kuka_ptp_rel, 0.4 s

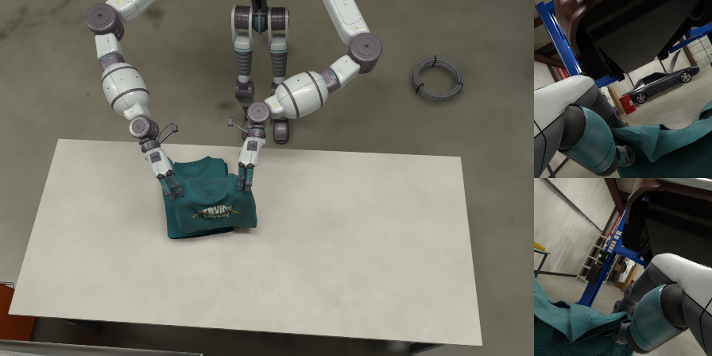R joints 90 45 -93 76 15 -5 79, 956 -196 1148, 55 36 -75, 72 25 65, 0, tips 21 45 154, 34 63 155, 6 67 154. L joints 85 32 -88 91 0 -56 94, 911 34 1146, 65 -10 -75, -76 -6 -65, 3, tips 22 -43 154, 32 -66 156, 6 -66 156. Torso joints 562. Base. Camera 1556 213 2638, -41 -6 -91, -8 100 -3

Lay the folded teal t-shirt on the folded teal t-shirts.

R: PTP_REL {A1 1.25, A2 -0.85, A3 -3.62, A4 -8.25, A5 1.14, A6 9.21, A7 0.68}
L: PTP_REL {A1 -0.53, A2 -6.34, A3 -0.13, A4 -5.65, A5 -1.22, A6 -2.31, A7 0.97}
L: GRIP(0.0)
